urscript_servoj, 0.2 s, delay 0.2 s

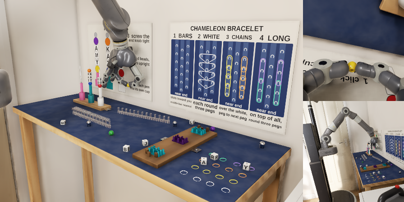R joints -3 40 -1 97 3 29 -109, 718 50 93, 31 8 -95, -11 99 5, 8, tips 0 -19 158, 30 106 170, 0 13 160, -30 108 170. Torso joints 761. Base. Camera -156 -706 336, 78 57 -26, 59 -81 0
servoj([-0.0525, 0.6979, -0.0087, 1.7011, 0.0534, 0.5015, -1.9082])
rq_move(241)
set_thumb([0.000, -0.019, 0.158])
set_index([0.030, 0.106, 0.170])
set_middle([0.000, 0.013, 0.160])
set_ring([-0.030, 0.108, 0.170])
set_torso([0.761])
set_base([0.000, 0.000, 0.0000])

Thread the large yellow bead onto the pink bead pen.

servoj([-0.1479, 0.5354, -0.0558, 1.6661, -0.0201, 0.7339, -1.9434])
rq_move(255)
set_thumb([0.000, -0.016, 0.157])
set_index([0.030, 0.100, 0.174])
set_middle([0.000, 0.008, 0.158])
set_ring([-0.030, 0.105, 0.171])
set_base([0.000, 0.000, -0.0001])
